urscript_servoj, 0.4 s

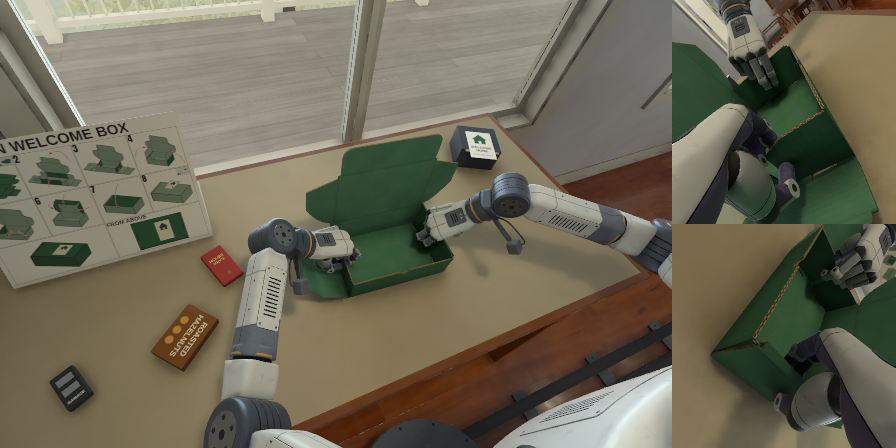R joints 51 43 -62 105 67 -60 -40, 538 -120 45, 32 -12 -94, 9 99 -10, 6, tips 14 38 122, 23 60 124, 6 59 124, -10 44 56, -22 41 51. L joints 39 33 -38 80 96 -76 -70, 545 119 36, 0 -30 -96, 3 95 -30, 0, tips 20 -37 106, 19 -51 108, 6 -45 63, -10 -43 56, -22 -42 51. Torso joints 659. Base. Camera 179 353 775, 52 -28 -80, -37 -92 9
servoj([0.8825, 0.7569, -1.0854, 1.8306, 1.1613, -1.0411, -0.6905]) # right
rq_move(238) # right
set_thumb([0.014, 0.038, 0.122]) # right
set_index([0.023, 0.060, 0.124]) # right
set_middle([0.006, 0.059, 0.124]) # right
set_ring([-0.010, 0.044, 0.056]) # right
set_little([-0.022, 0.041, 0.051]) # right
servoj([0.6840, 0.5686, -0.6590, 1.4031, 1.6805, -1.3195, -1.2200]) # left
rq_move(255) # left
set_thumb([0.020, -0.037, 0.106]) # left
set_index([0.019, -0.051, 0.108]) # left
set_middle([0.006, -0.045, 0.063]) # left
set_ring([-0.010, -0.043, 0.056]) # left
set_little([-0.022, -0.042, 0.051]) # left
set_torso([0.659])
set_base([0.000, 0.000, 0.0000])

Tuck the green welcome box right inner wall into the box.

servoj([0.8560, 0.7791, -1.0637, 1.8267, 1.2164, -0.9848, -0.7512]) # right
rq_move(255) # right
set_thumb([0.018, 0.070, 0.105]) # right
set_index([0.020, 0.042, 0.116]) # right
set_middle([0.005, 0.044, 0.116]) # right
set_little([-0.021, 0.041, 0.051]) # right
servoj([0.6828, 0.5659, -0.6577, 1.3969, 1.6850, -1.3207, -1.2254]) # left
rq_move(254) # left
set_thumb([0.021, -0.059, 0.091]) # left
set_index([0.024, -0.031, 0.091]) # left
set_ring([-0.011, -0.043, 0.055]) # left
set_little([-0.022, -0.041, 0.052]) # left
set_base([0.000, 0.000, 0.0002])
